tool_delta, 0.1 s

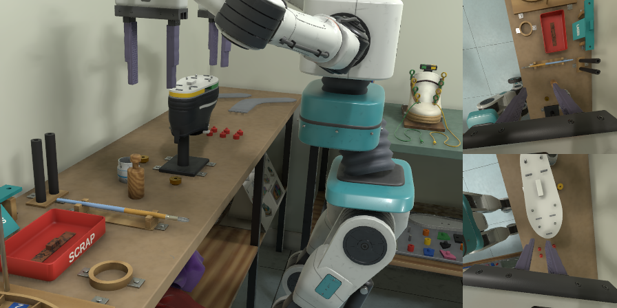R -26 224 1462, -1 100 -1, -80 0 60, 29. L -147 193 997, 0 100 0, -96 0 28, 70. Base. Camera 485, 1 32 95, 100 -4 0

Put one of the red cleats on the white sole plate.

R438509522500499525500 L500500500500500500500 B500500500
